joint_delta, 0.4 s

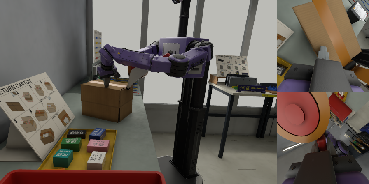R joints 73 7 84 125 -43 87 8, 359 201 337, 71 71 0, -42 42 -80, 26. L joints 74 31 110 74 -50 -97 -10, 579 68 211, -8 -52 -85, -98 -13 18, 0. Torso joints 823. Base. Camera 820 1062 438, -39 -88 -25, -92 39 5

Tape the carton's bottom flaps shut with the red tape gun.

R501525488502494478509490 L495493496490494501495500 B500500500
